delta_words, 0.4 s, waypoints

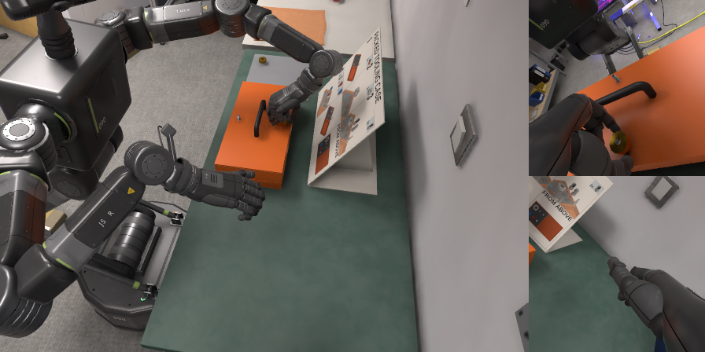R -61 670 474, 17 99 2, 98 -17 9, 0, tips 64 96 79, 23 77 104, 5 80 110, -13 75 105, -31 66 89. L 55 773 862, 0 100 0, 99 0 12, 20, tips 16 -23 124, 15 -73 126, 7 -44 64, -10 -43 56, -22 -42 51. Base. Camera 862, 0 77 64, 100 0 0

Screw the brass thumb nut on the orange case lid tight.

R right 0 tipaway 0t499500500i500500500m500500500r500500500l500500500 L left 1 away 2 ccw 54 open 4t499503501i500498500m499500510r500502509l501502507 B500500500
